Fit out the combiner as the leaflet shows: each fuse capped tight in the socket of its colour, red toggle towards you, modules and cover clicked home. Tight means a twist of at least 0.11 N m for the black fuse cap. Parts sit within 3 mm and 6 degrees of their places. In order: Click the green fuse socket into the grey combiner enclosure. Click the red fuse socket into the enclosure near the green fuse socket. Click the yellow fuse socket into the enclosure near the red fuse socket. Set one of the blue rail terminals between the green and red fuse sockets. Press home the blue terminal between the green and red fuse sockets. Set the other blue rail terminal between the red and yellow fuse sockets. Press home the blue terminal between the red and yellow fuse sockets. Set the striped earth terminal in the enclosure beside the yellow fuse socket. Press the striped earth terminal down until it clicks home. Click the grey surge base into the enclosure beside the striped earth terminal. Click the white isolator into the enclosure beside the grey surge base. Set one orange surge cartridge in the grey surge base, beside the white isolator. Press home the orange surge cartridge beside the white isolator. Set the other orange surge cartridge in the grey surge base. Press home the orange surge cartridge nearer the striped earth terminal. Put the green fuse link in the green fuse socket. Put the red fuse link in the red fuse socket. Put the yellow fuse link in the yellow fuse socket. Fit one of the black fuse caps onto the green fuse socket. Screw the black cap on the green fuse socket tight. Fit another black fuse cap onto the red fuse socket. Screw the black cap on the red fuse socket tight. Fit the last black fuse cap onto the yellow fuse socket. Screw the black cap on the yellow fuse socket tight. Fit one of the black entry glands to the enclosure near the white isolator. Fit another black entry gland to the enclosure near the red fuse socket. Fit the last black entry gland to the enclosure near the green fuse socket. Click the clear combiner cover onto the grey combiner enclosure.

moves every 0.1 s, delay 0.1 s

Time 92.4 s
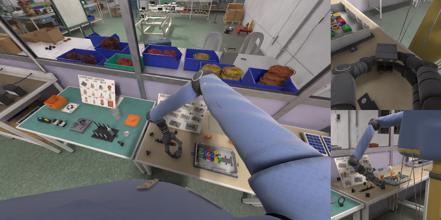C550 R522717319547558433418500443038t500469676i515529678m485529678e547581354

Rt500525490i500481494m500482494
Rt500527490i500479493m500480494
hold
Rt500526491
hold
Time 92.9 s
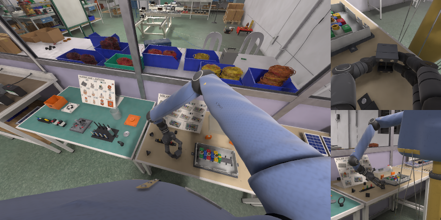C550 R522717319547557433418500443036t500471676i515529678m485529678e547581354

hold
R499493499501500500500
R500487499503500502500
R502486498510500507500
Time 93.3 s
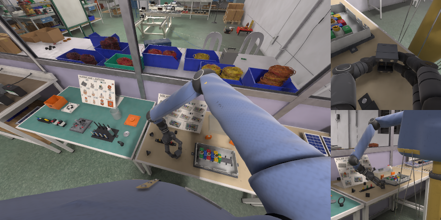C550 R523715319546560434418500442036t500471676i515529678m485529678e550578355

R503487496517500511500
R502491495520501514500
R502496495520501515500
R502498495520501515500
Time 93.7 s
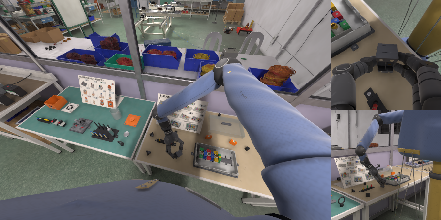C550 R523712318532583455418500442036t500471676i515529678m485529678e575566356

R501499495520500515500
R502499495521500515500e560504486
R502500494521500515500e563513482
R503501494521500515500e556512481
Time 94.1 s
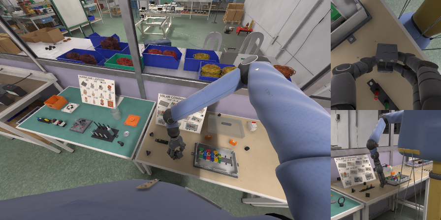C550 R524713317512598483418500442036t500471676i515529678m485529678e600566351

R503501495521500514500e552513480
R502502494520500514500e554519476
R502502494520500515500e559524468
R502502495519500513500e561530463
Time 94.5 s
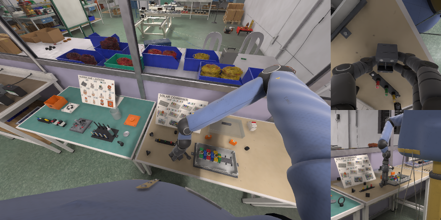C550 R524713316490598514418499443036t500471676i515529678m485529678e621573342

R502503494516500511500e562535456
R502504495514499510500e564537447
R502505497513499508500e560537444
R500506496511500507500e556539441
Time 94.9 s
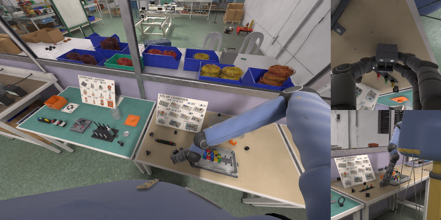C550 R524714315476591534418500443036t500471676i515529678m485529678e643588324

R500506497509500507500e552541435
R501506497509499507500e547542430
R503508498509499506500e536540435
R502512499e525536445
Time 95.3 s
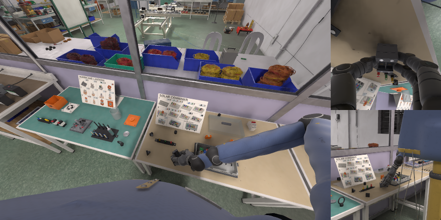C550 R524717315468584545418500443036t500471676i515529678m485529678e660604299

R500511500504499502500e514526462
R499506500e507512480
R499503499e504504491
R499501499e503501495
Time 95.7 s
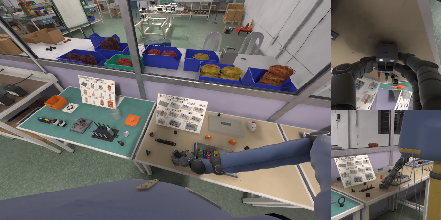C550 R524720316467582547418500443036t500471676i515529678m485529678e663611291

Re503500496
hold
hold
R499500499
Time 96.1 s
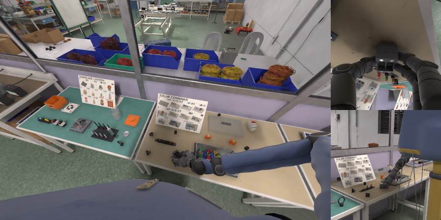C550 R524720315466581547418500442036t500471676i515529678m485529678e663612290

R499501499e503504491
R499502499e505507486
R499499499e502497500
hold
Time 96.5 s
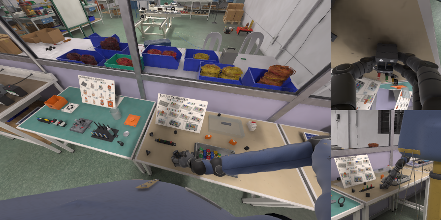C550 R524720315466581547418500442036t500471676i515529678m485529678e664613288

hold
hold
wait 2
Rt500522492i500482495m500482495
Rt500509497i500492498m500493498e503501495
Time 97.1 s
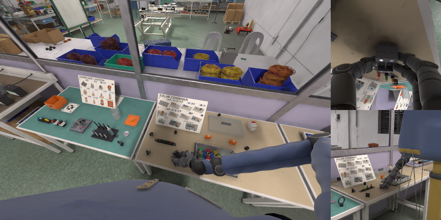C550 R524720315466581547418500442036t500471676i515529678m485529678e664612289

Rt500499500i500501500m500501500e505503490
Rt500498500i500502500m500502500
Rt500498500i500503500m500503500
Rt500497500i500504500m500504500
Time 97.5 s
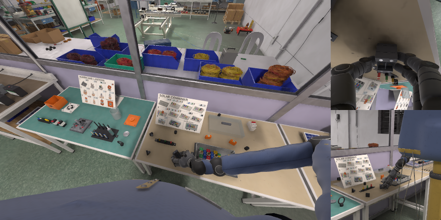C550 R524720315466582547418500442041t500468676i515531678m485531678e664614287

Rt500490500i500511500m500509500
Ri500512500
Ri500511500
Ri500508500
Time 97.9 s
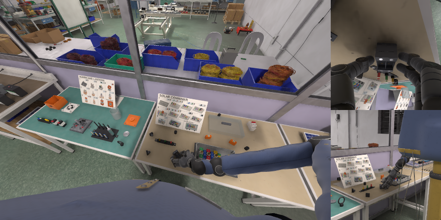C550 R524720315466581547418500442059t500459676i515542678m485539678e664614287

Ri500503500
Ri500500501
hold
Ri500498500
R499499500i500497500
hold
Ri500497500
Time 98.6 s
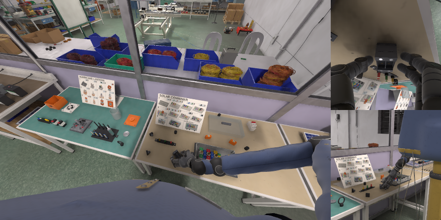C550 R524720315466581547418500442061t500458676i515543678m485540678e664614287

R499497499e503500495
R499491499e506499491
R499483500t500493500i500507500m500508500e508494493
R499474501499498499500t500484500i500515500m500516500e508482503
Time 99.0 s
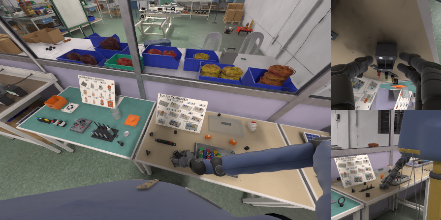C550 R524718315466581547418500442060t500458676i515541678m485540678e666613285

R498472502498494498500t500481500i500519500m500519500e505469517
R498482502496487496500m500514500e499459532
R498492502494481495500t500493500e493455539
R500496502493477493500e488453543
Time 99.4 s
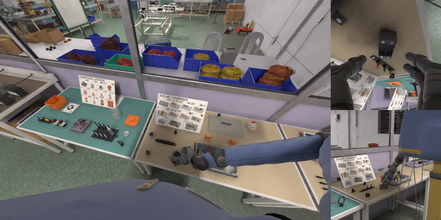C550 R524709316463584540427501431097t500439676i515559678m485559678e665599296

R500496502492472490500e479451550
R500496502492469488500e471450554
R500496503493468487500e463454553
R499495503494468487500e457459550
